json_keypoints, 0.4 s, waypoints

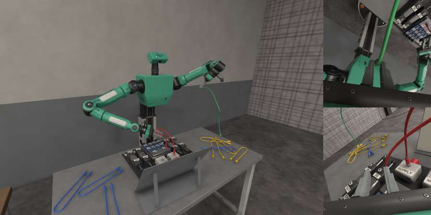R 464 -196 166, 55 79 -29, 76 -61 -23, 28. L 473 203 515, -52 -29 -80, 50 -87 -1, 13. Base. Camera 1347 -788 706, -79 53 -29, 56 83 1
{"right": {"points": [398.0, -290.9, 200.3, 445.5, -181.9, 171.6, 481.6, -211.0, 160.5]}, "left": {"points": [536.0, 238.2, 611.3, 481.1, 188.8, 515.4, 464.9, 217.2, 515.6]}, "base": [0.0, 0.0, 0.000]}

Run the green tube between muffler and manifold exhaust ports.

{"right": {"points": [399.1, -291.3, 199.1, 446.7, -182.2, 170.4, 482.7, -211.3, 159.3]}, "left": {"points": [491.8, 186.9, 570.2, 430.2, 139.5, 478.1, 420.1, 156.8, 478.2]}, "base": [-0.1, 0.2, 0.000]}
